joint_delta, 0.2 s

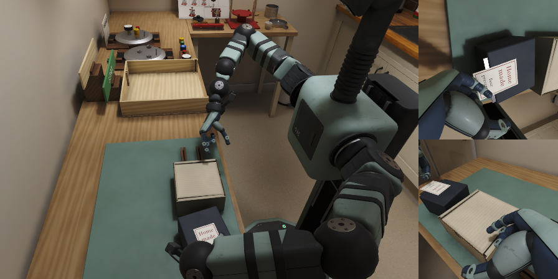R joints 120 65 59 135 31 -6 -14, 371 -82 995, -37 64 -67, 93 30 -23, 40, tips 12 4 104, 12 75 105, 5 36 62, -8 34 55. L joints 115 45 45 73 74 -72 -19, 432 251 992, -57 -82 -10, -20 2 98, 26, tips 13 -13 104, 13 -65 105, 5 -37 63, -9 -34 56. Torso joints 719. Base. Camera 534 580 1619, -15 -74 -66, -99 16 5

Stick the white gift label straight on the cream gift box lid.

R502501501501501499502501t500501500i500500500m500500501r499500500 L467396307388427321487501t500501500i500500500m500500500r500500500 B500500500
